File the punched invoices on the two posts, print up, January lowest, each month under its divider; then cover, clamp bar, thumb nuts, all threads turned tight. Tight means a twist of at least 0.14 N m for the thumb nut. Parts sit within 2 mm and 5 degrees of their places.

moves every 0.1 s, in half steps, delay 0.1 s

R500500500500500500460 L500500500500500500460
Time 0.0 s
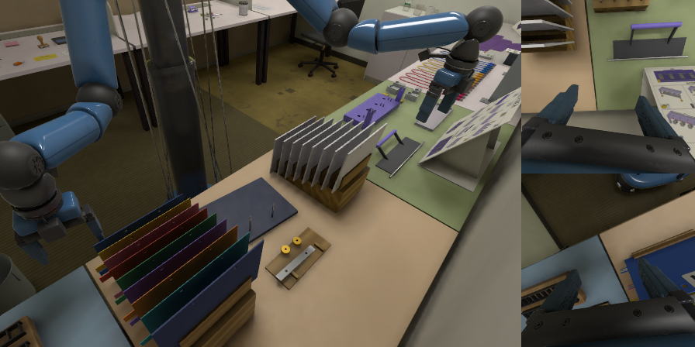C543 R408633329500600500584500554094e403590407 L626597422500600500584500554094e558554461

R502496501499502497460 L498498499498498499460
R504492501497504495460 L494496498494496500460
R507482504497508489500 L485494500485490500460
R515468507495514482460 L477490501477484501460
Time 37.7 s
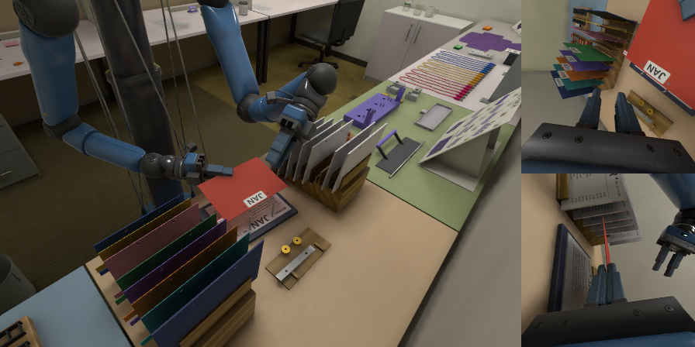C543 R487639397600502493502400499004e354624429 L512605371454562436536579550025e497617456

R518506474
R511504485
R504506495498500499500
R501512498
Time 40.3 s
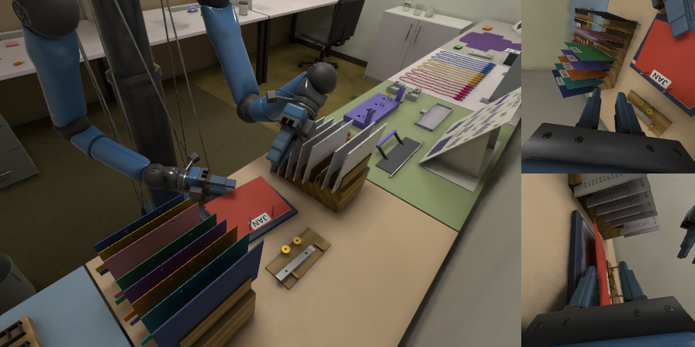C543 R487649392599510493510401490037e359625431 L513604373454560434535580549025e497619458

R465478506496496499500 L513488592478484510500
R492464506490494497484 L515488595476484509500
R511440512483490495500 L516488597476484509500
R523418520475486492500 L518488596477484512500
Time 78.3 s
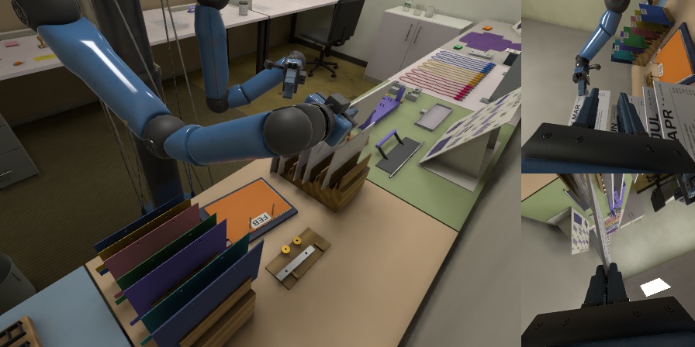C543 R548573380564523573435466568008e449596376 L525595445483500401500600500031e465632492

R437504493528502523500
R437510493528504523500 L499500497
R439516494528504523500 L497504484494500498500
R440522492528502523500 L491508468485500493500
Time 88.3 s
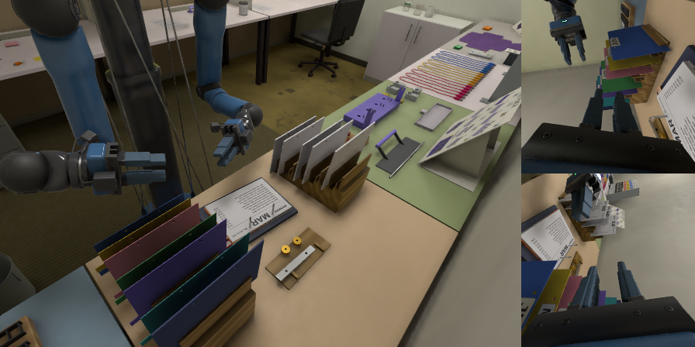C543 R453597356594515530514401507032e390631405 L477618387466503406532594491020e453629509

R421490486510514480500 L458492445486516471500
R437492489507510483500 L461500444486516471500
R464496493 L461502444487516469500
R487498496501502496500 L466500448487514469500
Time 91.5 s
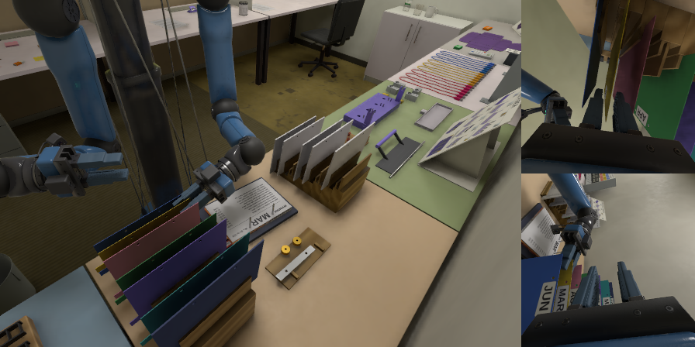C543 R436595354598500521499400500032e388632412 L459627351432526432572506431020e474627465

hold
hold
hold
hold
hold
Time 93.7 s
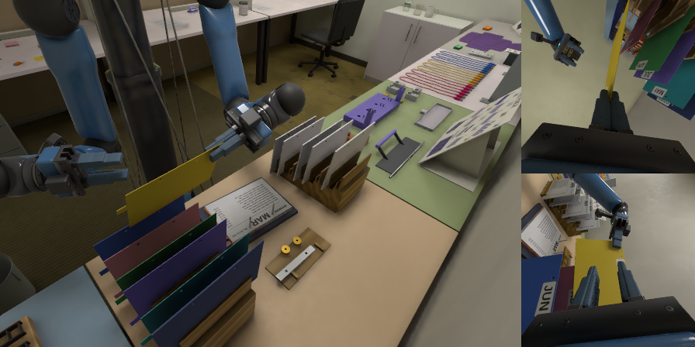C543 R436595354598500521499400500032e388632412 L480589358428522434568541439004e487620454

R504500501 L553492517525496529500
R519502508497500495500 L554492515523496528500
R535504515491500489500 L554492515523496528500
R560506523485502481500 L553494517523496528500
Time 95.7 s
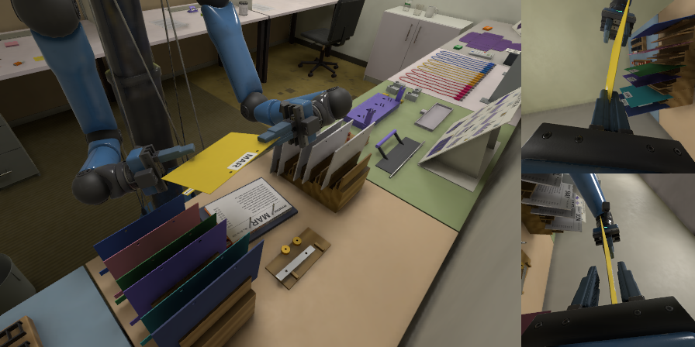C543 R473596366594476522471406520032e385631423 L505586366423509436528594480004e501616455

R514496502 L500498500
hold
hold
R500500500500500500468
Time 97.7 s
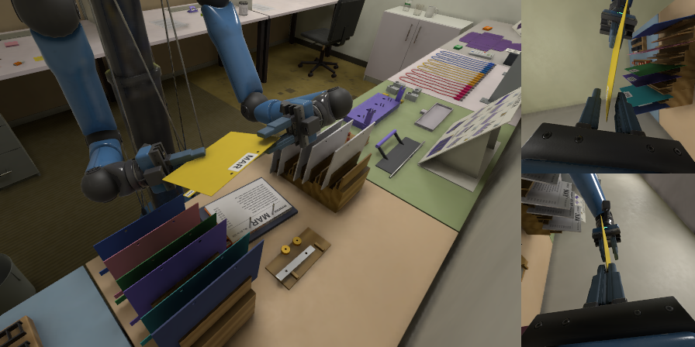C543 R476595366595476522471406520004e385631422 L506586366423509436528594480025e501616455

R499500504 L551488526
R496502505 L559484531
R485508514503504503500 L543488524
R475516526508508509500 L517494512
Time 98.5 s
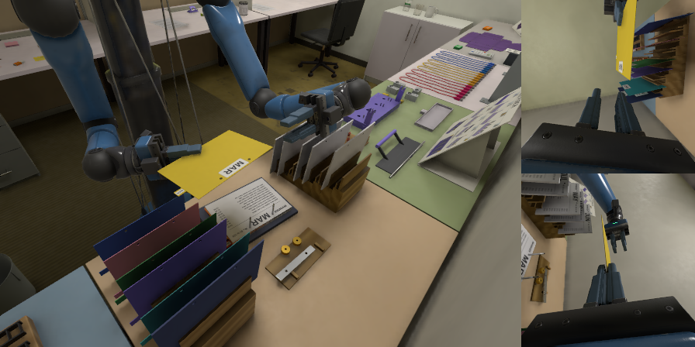C543 R472601376599487508486402511004e377628437 L518583372424510436528594481025e508613456

R554528561516518517500 L497522497516490497500
R553546558514514517500 L495526496521488494500
R545562556509510511500 L491530495525486493500
R536576551505506506500 L491530495527484494500
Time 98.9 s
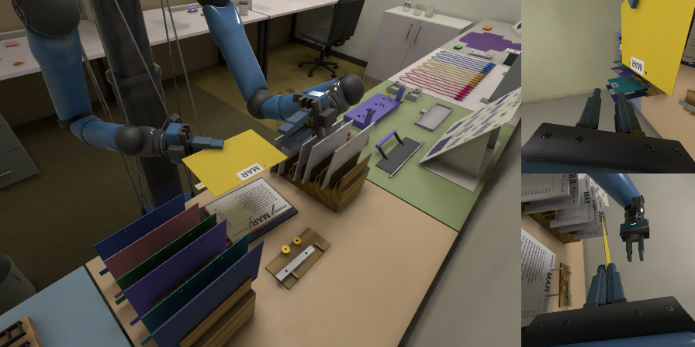C543 R483608389600500494500400501004e360625437 L517588372430522432532595497025e505614457

R525588541 L492532498527484494500
R511594526 L492534500530484492500
R498592514 L492536500530484492500
R494582506 L492536498530484492500
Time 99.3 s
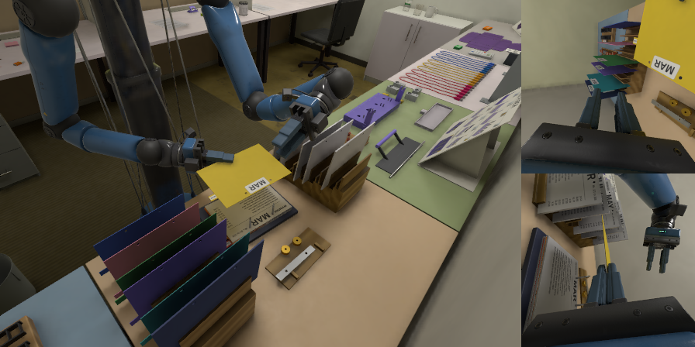C543 R487628397600502493502400500004e354624429 L515596371440540431536591522025e502616458

R495560503 L492536500530484492500
R497530501 L492534500530484492500
R499510502 L494526500523486494500
L496514501514492496500
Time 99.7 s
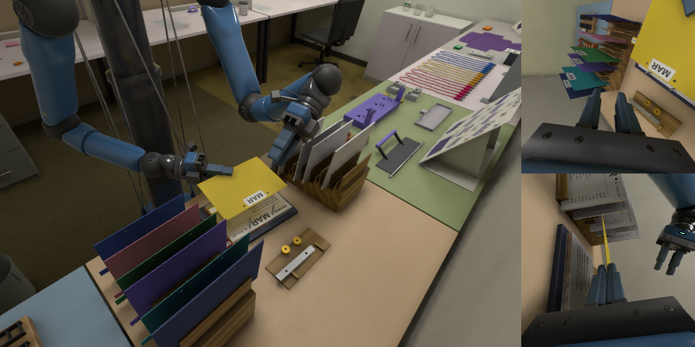C543 R486639398600502493502400500004e354624429 L513603371451558435536581545025e499617456

L497508501507496498500
hold
hold
hold
R504500495
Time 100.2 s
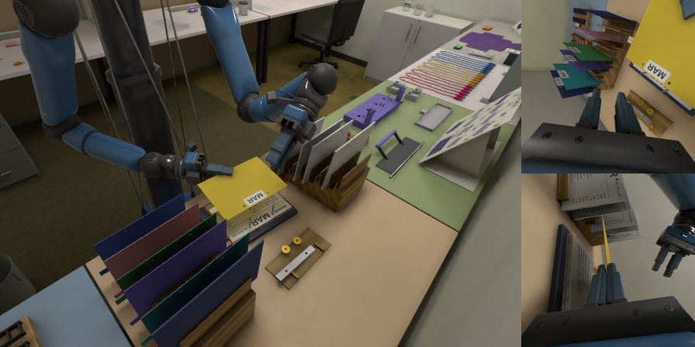C543 R486639398600502493502400500004e354624428 L513605371454562436536579550025e497618456

R508502488
R515506478
R520508470
R515506478
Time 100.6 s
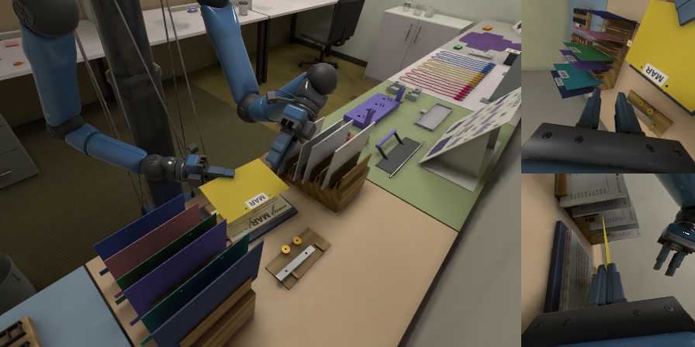C543 R488639395600502493502400500004e357625429 L513605371454561436536579550025e497618456

R507506490
R503508497
R500514500
R500520500501500503500
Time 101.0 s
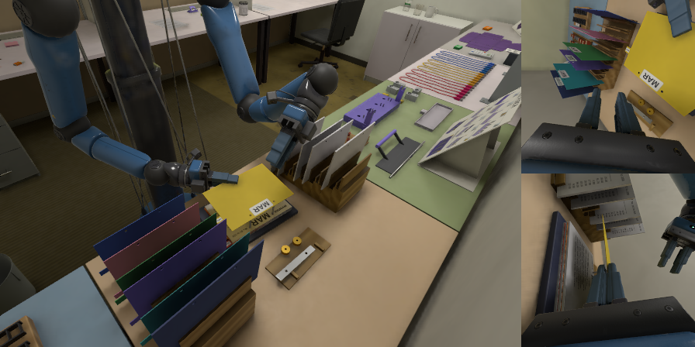C543 R491641392600502493502400500004e360626429 L513605371454561436536579550025e497617456

R500522500503500503500
R500522500507500504500
R500520500508500507500
R500518500508500507500
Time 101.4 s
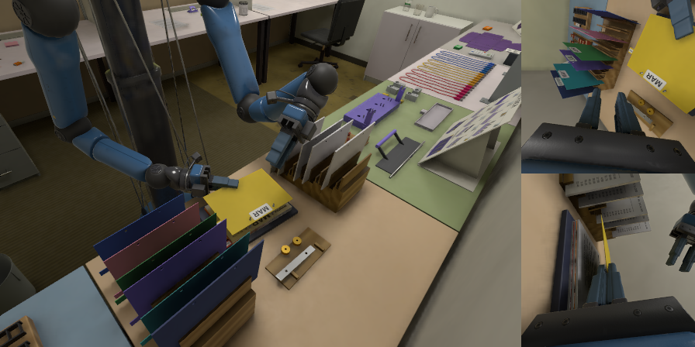C543 R491646392600504493504400497004e361627429 L513605371454561436536579550025e497617456

R501514498508502507500
R500510500506500506500
R500504500503500503513
R500500500502500501500
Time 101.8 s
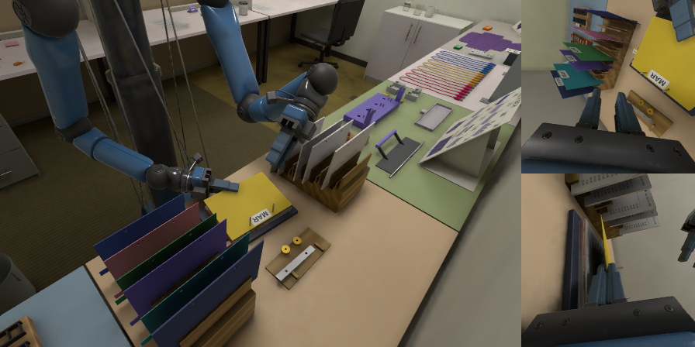C543 R491649392599510493509401491004e362627428 L513605371454561436536579550025e497617456

hold
hold
hold
hold
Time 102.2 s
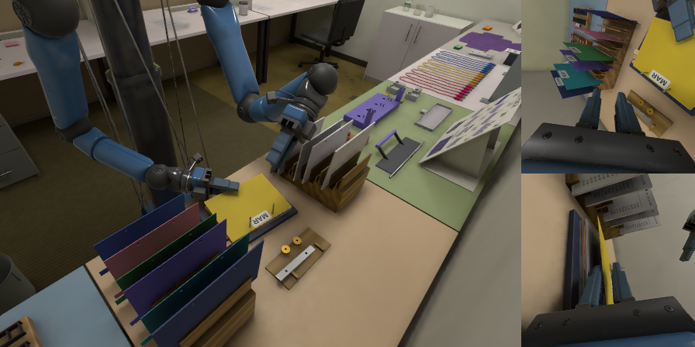C543 R491649392599510493510401490017e362627428 L513605371454561436536579550025e497617456

R483498501 L501498509497498501506
R463496503500498500500 L504496522495496503500
R450494507 L507492550488492505500
R446490506500498500500 L512490577483488507500
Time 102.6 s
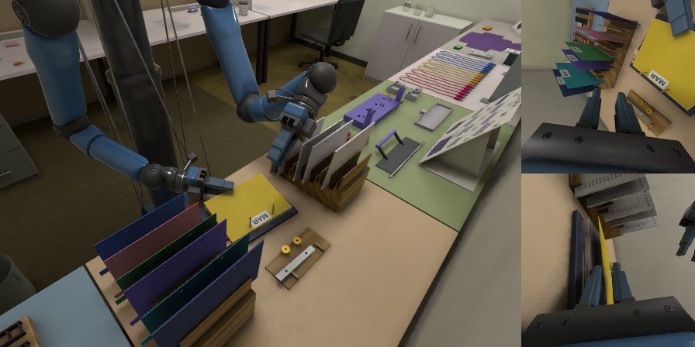C543 R486649392599510494510401490017e359625431 L513604374454559433534581548031e497619458

R465480506496496499500 L513488592479486508500
R492470506490494497503 L515488595476484509500
R511452512483490495500 L517488595477484512500
R523432520475484492500 L517488595477484512500
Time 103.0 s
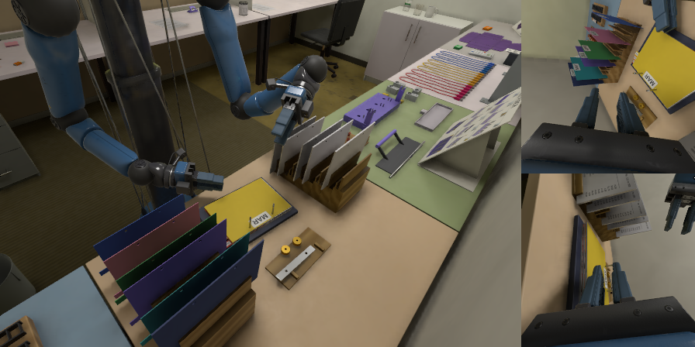C543 R480644393600509497509400496017e355623437 L516602395460544420523590537031e490626474

R537422530471482491500 L516488597476484509500
R544420539469482491500 L516488597476484509500
R545424543469482491500 L518488598478484510500
R543436545469480491500 L518488598478484510500
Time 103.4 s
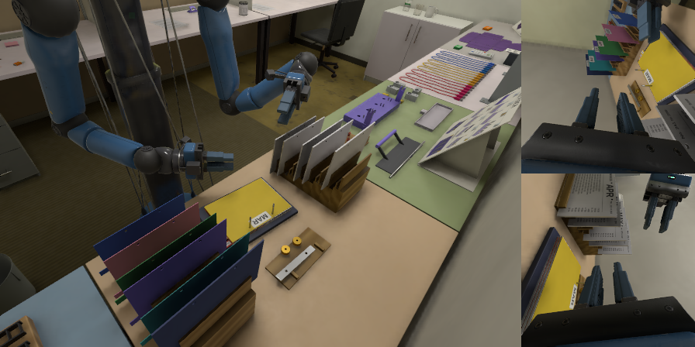C543 R488627401600503509501402518020e358625432 L520599416468526409512597523031e478631488

R545458545469480491500 L518488598476484511500
R545478543469482491500 L518488596476486509500
R546492541470482489500 L518488585481488509500
R546498541469480491500 L514490569483490507500
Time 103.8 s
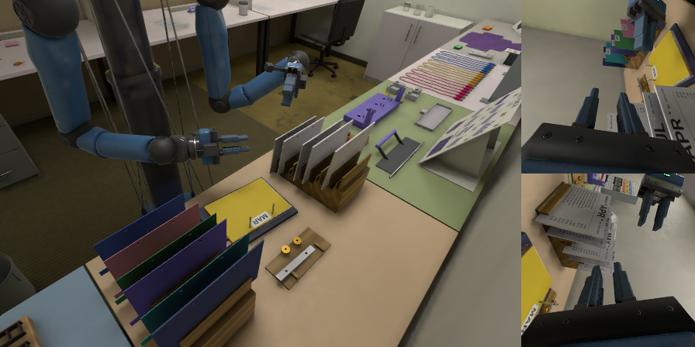C543 R498619411597499523490409540020e365628425 L523596438478507403503600506031e467632492

R544500539471480491500 L508496540490494505500
R541500536471482491500 L503500516497498503500
R532500525469482491500 L501500504
R522500515469482491500 L500500500500500500500
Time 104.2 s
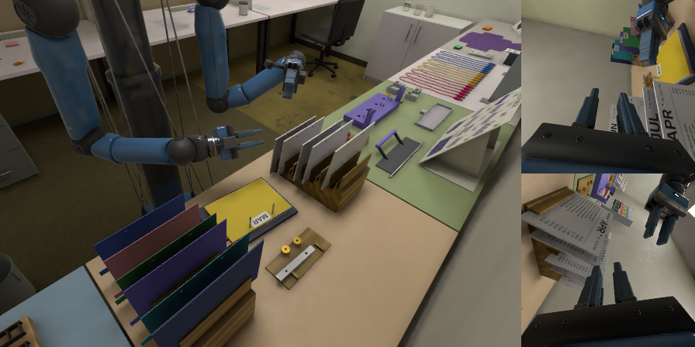C543 R508619419593499537476422557020e376631420 L525595445482500402500600500031e465632492

R513502506469482491500
R506500500469480491500
R504500495469480492500
R504502495469482492500
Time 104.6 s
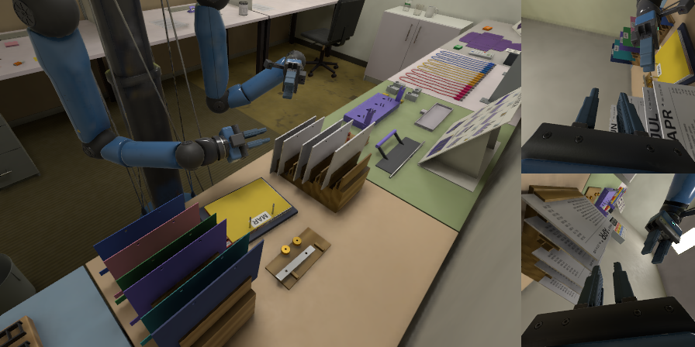C543 R510619420586503551461439569020e384632417 L525595445483500402500600500031e465632492

R505504497469482491500
R505502497469482491500
R503502497471482491500
R503504497471482491500
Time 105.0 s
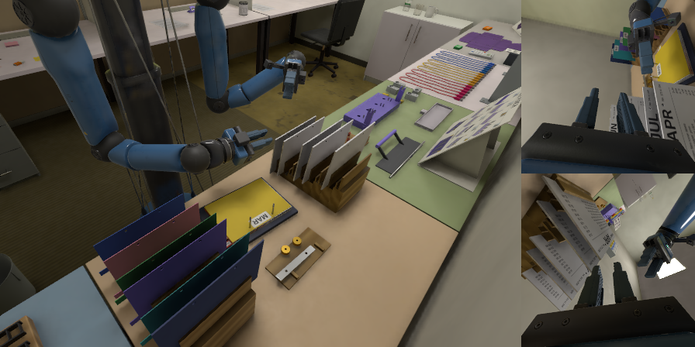C543 R511620419579510561447460575020e392632415 L525595445482500402500600500031e465632492

R506510495469482491500
R506516495469480491500
R504522495469482491500
R504522495471484493500
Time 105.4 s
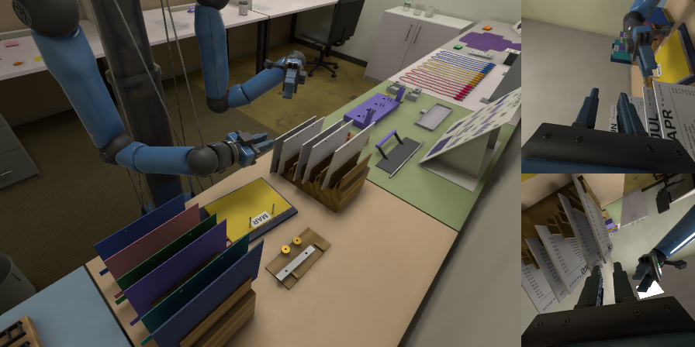C543 R512622418571519568434482573020e399631411 L525595445482500402500600500031e465632492

R501516496478488495500
R501510498489492496500
R500504500
hold
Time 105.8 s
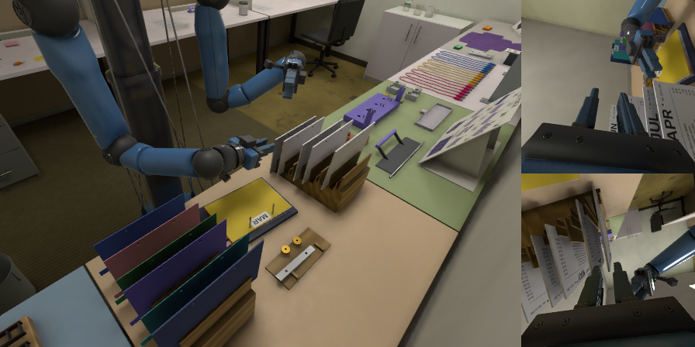C543 R513626418566526571428494569020e404630409 L525595445482500402500600500031e465632492

hold
R508502509
R517506520
R533514535
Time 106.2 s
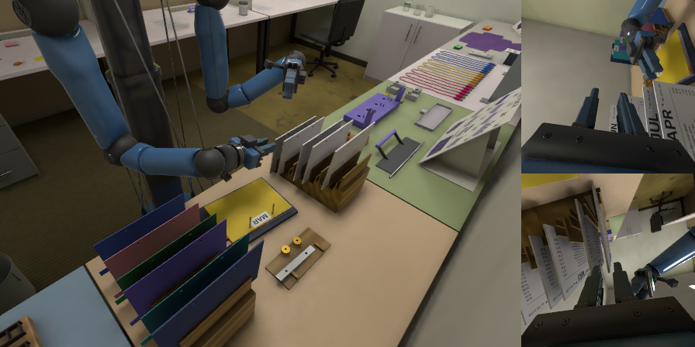C543 R514626419566526571428494569020e404630409 L525595445482500402500600500031e465632492

R546518548
R538514541
R523508526
hold
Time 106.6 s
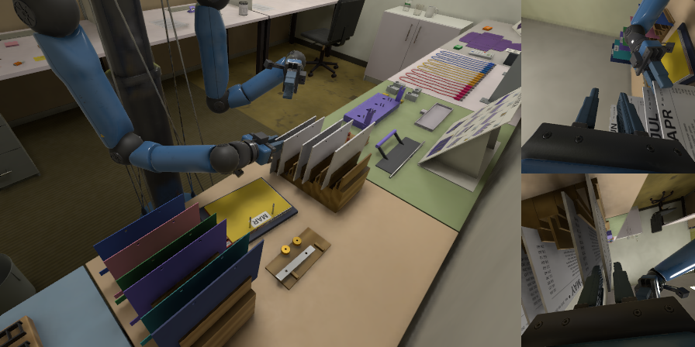C543 R522629428566526571428494569020e408629410 L525595445482500402500600500031e465632492

R501500503
hold
R500500500500500500479
hold
hold
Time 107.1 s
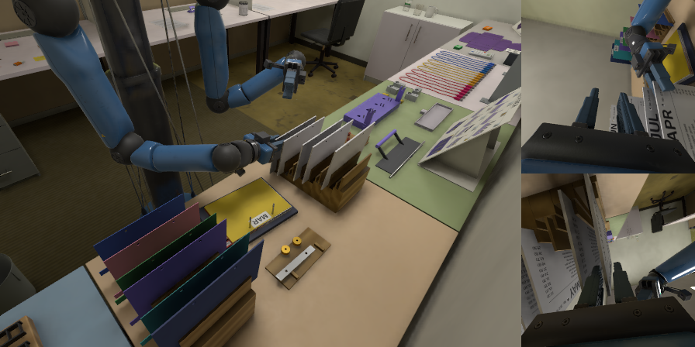C543 R523630428566526571428494569020e409629410 L525595445482500402500600500031e465632492

hold
hold
hold
hold
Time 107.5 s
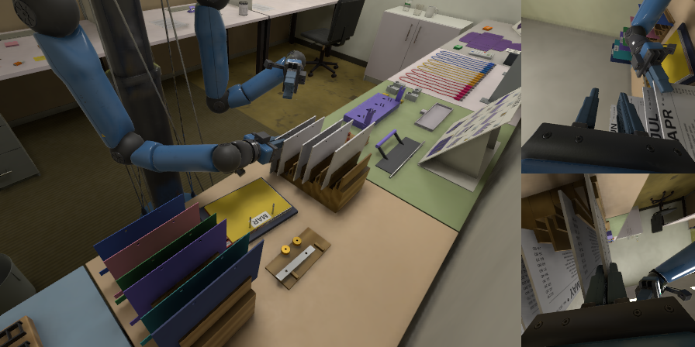C543 R523630428566526571428494569008e409629410 L525595445482500402500600500031e465632492

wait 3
R499488497
R497474495
R495446490
R493418487
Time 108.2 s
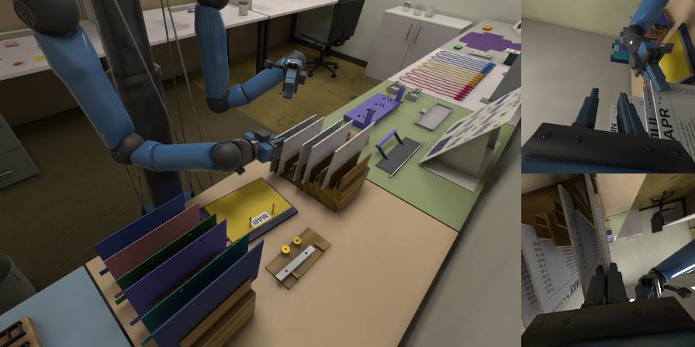C543 R522627428566526571428494569008e409629410 L525595445482500402500600500031e465632492

R492402485
R492400485
R493404483502500501500
R492414479503500503500
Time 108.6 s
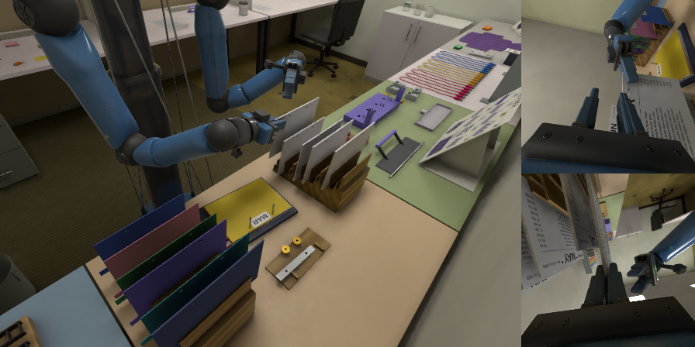C543 R521608425566526570428494569008e414627407 L525595445482500402500600500031e465632492

R493438469512502508500
R493464456521502515500
R494480446527502521500
R494486439528504523500
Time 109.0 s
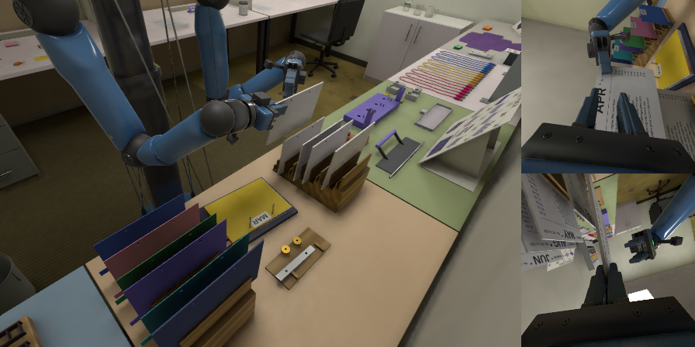C543 R519594417565525572430483569008e421625402 L525595445482500402500600500031e465632492

R494490437528504525500
R494490439526504525500
R494488439526504523500
R494488439528504523500 L499500497498500499500
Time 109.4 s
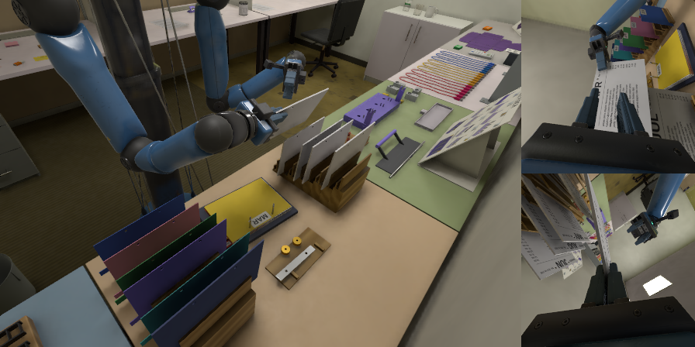C543 R518591404562522575438456565008e424622395 L525595445482500402500600500031e465632492

R494488437528504523500 L496502486493500496500
R492488437528506523500 L491508470487500494500
R492488437528506525500 L483514447478500491500
R494488439528504525500 L478516430471500487500
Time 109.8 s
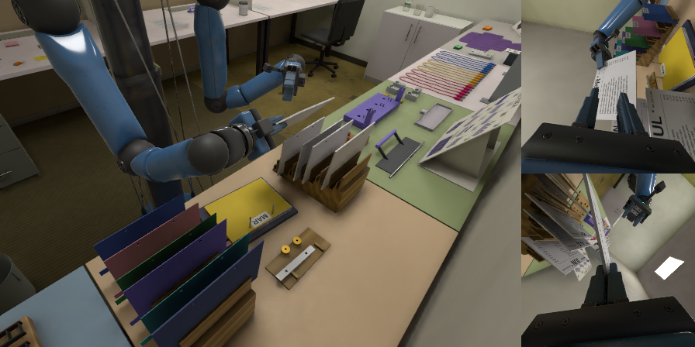C543 R516589390561517577450433555008e426618387 L524596442482496402503600495031e462632492

R494488444526504523500 L476518423467498484500
R496492453526504523500 L477520426467498484500
R498494472528504523500 L480518442473498487500
R499496489527504521500 L488512459481500492500
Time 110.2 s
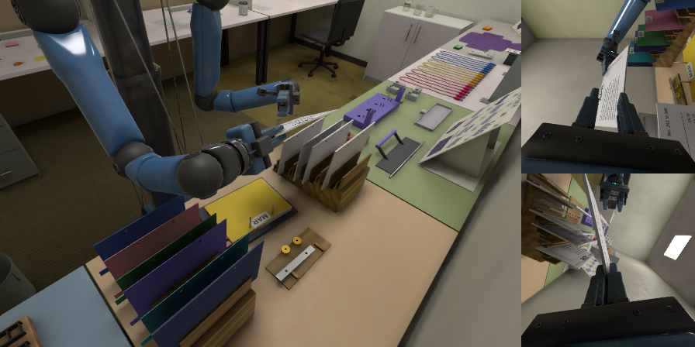C543 R515587377561513578466415540008e427615380 L519600426481475405514595472031e453631494

R501498498518504516500 L494506477491500495500
R499496502510502509500 L498502493497500497500
R499496502505500504500
hold
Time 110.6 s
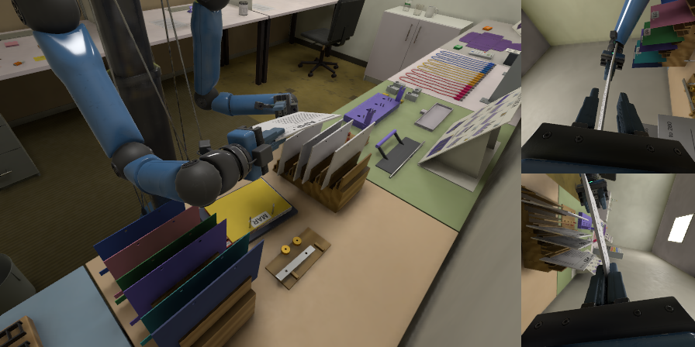C543 R515586376561509579479406528008e427615380 L517602420480467408518591463031e453631496

hold
L497494489
L493488475
L488480452503498499500
